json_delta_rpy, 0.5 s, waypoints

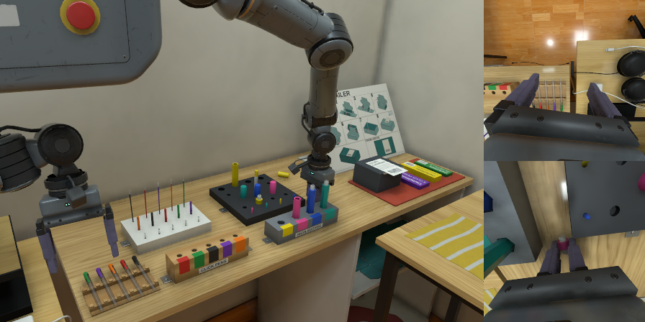R 224 -681 15, 0 0 -100, 98 21 0, 19. L -11 -13 170, -24 -6 -97, 4 100 -7, 94. Base. Camera -661 -22 624, 83 -38 -40, -41 -91 2

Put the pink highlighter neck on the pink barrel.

{"right": {"position": {"x": -0.4, "y": 4.5, "z": 80.0}, "rotation": {"roll": -6.5, "pitch": -14.0, "yaw": 12.7}, "grip": 0.10}, "left": {"position": {"x": 0.0, "y": 0.1, "z": 0.0}}, "base": {"forward": -0.1, "left": 0.0, "turn_left": 0.0}}
